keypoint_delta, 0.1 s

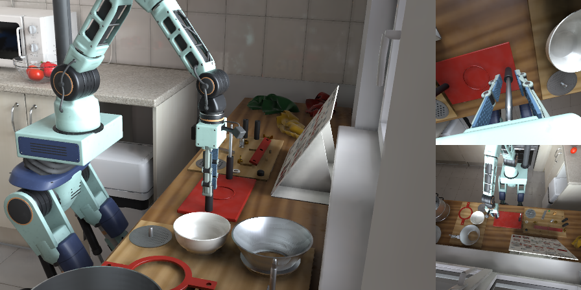R -2 572 1245, 0 100 -1, -26 -1 -97, 37. Base. Camera 663, 1 34 94, 100 -3 0

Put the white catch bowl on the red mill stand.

R501465500 B500500500
